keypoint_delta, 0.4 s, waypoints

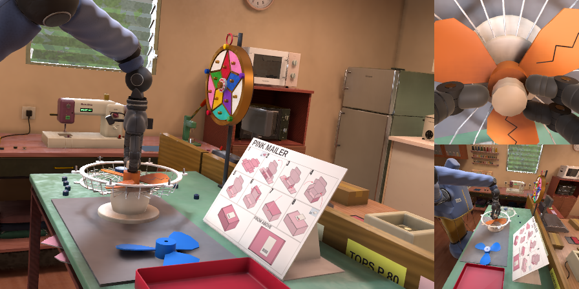R -219 324 1383, 0 100 0, -20 0 98, 35, tips 0 -29 158, 15 28 160, -15 29 160. Base. Camera 1333, 2 16 99, 99 -10 0

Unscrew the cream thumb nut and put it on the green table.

R498500500456500504543500496t500500500i500500500m500500500 B500500500
